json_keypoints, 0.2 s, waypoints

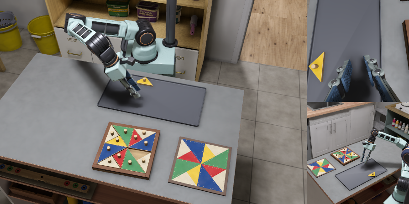R 455 8 87, -3 46 -89, 100 8 1, 30. Camera 1375 163 1074, -66 -6 -75, -8 100 -1
{"arm": {"points": [458.4, -46.7, 193.9, 429.9, 5.9, 87.0, 480.0, 10.1, 87.5]}}

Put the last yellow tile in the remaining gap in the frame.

{"arm": {"points": [413.0, -37.5, 191.9, 374.9, 9.3, 85.2, 423.5, 22.1, 85.3]}}
